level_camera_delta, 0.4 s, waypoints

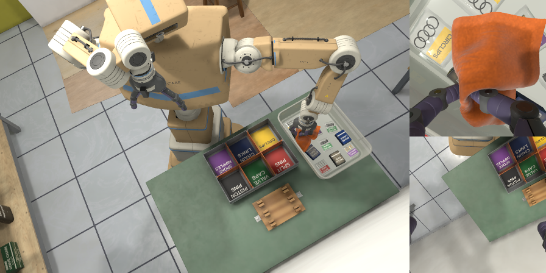R -243 822 432, -1 100 -9, 99 0 -10, 126, tips 0 -74 146, 0 74 147. L 242 1389 549, 1 100 0, 96 -1 -29, 2, tips 0 -2 144, 0 -21 145. Base. Camera 1440, -12 92 37, 99 13 0

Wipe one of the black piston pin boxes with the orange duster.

R500500500 L511501487500500500498t500488493i500521492 B500500500
